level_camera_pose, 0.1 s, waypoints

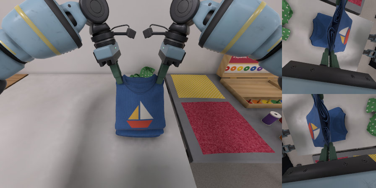R 67 214 336, -25 96 -12, 0 13 99, 5. L -78 215 337, 24 96 -13, 0 -14 -99, 6. Base. Head 0 40. Camera 1178, 0 64 77, 100 0 0
R517553334475596488500513599005 L480554334524596487500486401006 B500500500 E500500

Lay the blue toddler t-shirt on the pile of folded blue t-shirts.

R517557337475595483500518598003 L480557338524595483500482402003
